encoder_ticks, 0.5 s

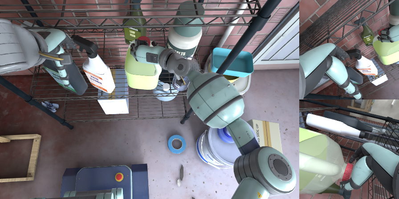R joints 60 54 -65 87 114 -22 -120, 704 -249 256, 91 8 -40, -8 100 0, 40, tips 15 9 124, 15 84 125, 6 44 74, -10 41 66. L joints 92 13 -75 99 56 -99 78, 550 -41 377, 0 0 -100, -100 0 0, 96, tips 15 12 123, 21 -106 124, 4 -106 125, -13 -107 122. Torso joints 240. Camera 261 -227 793, 38 -6 -92, -6 -100 4
2725,2667,1308,3034,3346,1792,687,40,15,9,124,15,84,125,6,44,74,-10,41,66,3098,2194,1190,3170,2688,917,2940,96,15,12,123,21,-106,124,4,-106,125,-13,-107,122,240

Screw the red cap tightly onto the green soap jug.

2681,2605,1445,2892,3492,1534,430,40,15,9,124,15,84,125,6,44,74,-10,41,65,3098,2195,1190,3170,2688,917,2940,96,15,12,123,21,-106,124,4,-106,125,-13,-107,122,240
